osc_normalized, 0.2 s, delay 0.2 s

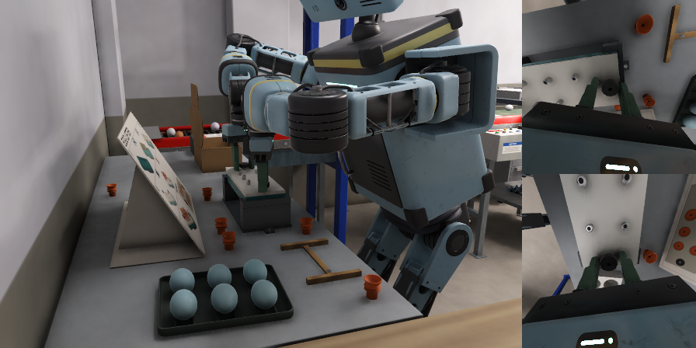R 370 -158 106, 0 0 -100, 99 16 0, 36. L 371 45 108, -1 0 -100, 37 93 -1, 36. Base. Camera 642 988 404, -26 -93 -27, -96 28 -2

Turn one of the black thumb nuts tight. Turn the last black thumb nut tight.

[0.000, 0.001, 0.005, -0.001, 0.000, 0.621, 0.34, 0.003, 0.003, 0.003, 0.000, -0.002, 0.626, 0.35, 0.000, 0.000, 0.000]
